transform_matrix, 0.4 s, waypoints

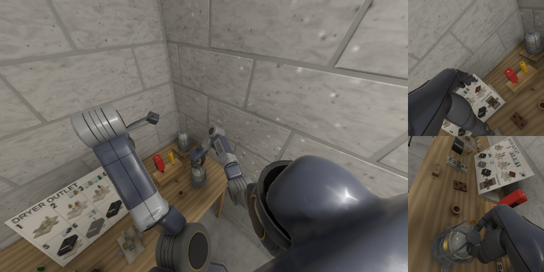R 508 -307 168, 0 0 -100, 24 97 0, 14, tips 14 27 124, 15 67 125, 7 45 63, -10 42 56, -22 41 51. L 494 -33 469, 0 0 -100, -100 0 0, 96, tips 15 12 123, 21 -106 124, 4 -106 125, -13 -107 122, -28 -104 102. Base. Camera 102 -53 835, 60 -44 -67, -59 -81 0
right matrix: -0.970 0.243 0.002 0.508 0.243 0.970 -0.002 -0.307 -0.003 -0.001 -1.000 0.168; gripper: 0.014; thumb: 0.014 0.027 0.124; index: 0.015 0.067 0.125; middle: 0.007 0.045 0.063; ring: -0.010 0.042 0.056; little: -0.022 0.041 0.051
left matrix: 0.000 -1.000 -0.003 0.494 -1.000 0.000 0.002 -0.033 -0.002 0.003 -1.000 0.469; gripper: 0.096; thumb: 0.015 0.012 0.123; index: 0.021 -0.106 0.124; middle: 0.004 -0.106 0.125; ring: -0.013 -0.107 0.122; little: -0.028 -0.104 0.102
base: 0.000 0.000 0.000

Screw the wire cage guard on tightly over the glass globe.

right matrix: -0.730 0.684 0.000 0.507 0.684 0.730 0.002 -0.305 0.001 0.001 -1.000 0.166; gripper: 0.000; thumb: 0.019 0.053 0.115; index: 0.019 0.043 0.116; middle: 0.007 0.044 0.063; ring: -0.010 0.042 0.057; little: -0.021 0.041 0.051
left matrix: 0.000 -1.000 -0.002 0.494 -1.000 0.000 0.002 -0.032 -0.002 0.002 -1.000 0.470
